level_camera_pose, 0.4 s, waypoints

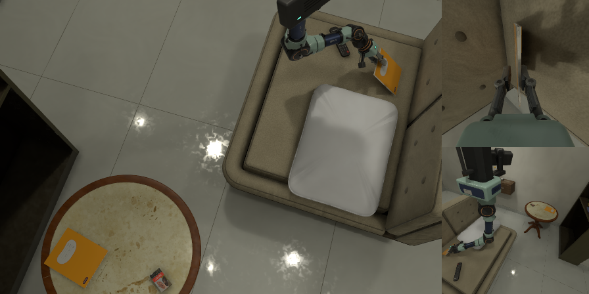R 742 1778 1034, 71 66 -25, -62 75 21, 18. Base. Camera 2245, 0 94 33, 100 0 0
R686944509571566475438575521018 B500500500

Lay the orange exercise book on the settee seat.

R682952510571566475438575522025
